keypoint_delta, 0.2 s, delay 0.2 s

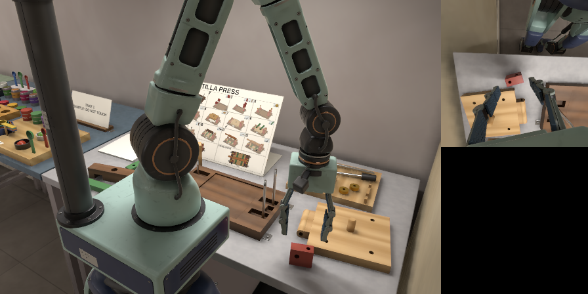R 195 543 647, 0 100 0, -97 0 25, 76. Base. Camera 1500, 0 45 89, 100 0 0

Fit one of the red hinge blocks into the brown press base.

R501518500
